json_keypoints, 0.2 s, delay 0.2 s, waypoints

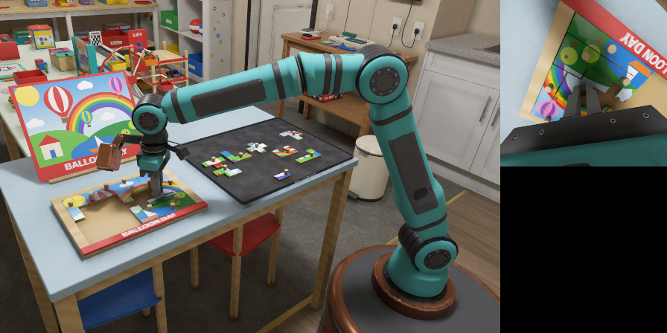R 260 793 817, 0 0 -100, -92 40 0, 11. Camera -649 838 1422, 82 -28 -50, -29 -96 6
{"arm": {"points": [260.1, 793.3, 937.4, 274.2, 786.8, 817.4, 245.9, 799.1, 817.4]}}

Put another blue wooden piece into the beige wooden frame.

{"arm": {"points": [260.0, 792.1, 933.9, 269.2, 787.9, 813.9, 250.8, 795.8, 813.9]}}
